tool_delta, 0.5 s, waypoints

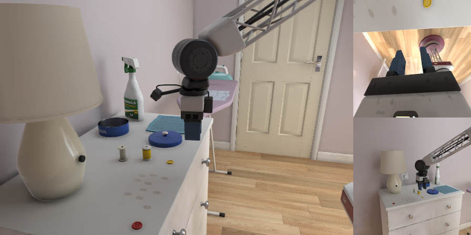R 41 253 639, 1 100 0, 14 0 99, 37. Camera 376, 0 32 95, 100 1 0

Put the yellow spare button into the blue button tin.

R569551585500500495500
